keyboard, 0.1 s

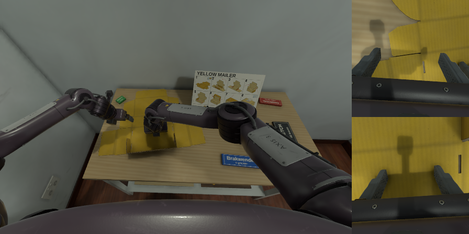R -101 701 406, -4 94 34, 99 0 12, 80. L -286 634 436, 8 93 35, 99 -5 -9, 100. Base. Head 0 54. Camera 718, 0 81 58, 100 0 0

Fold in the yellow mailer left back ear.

L> d1 f9 w7 q3
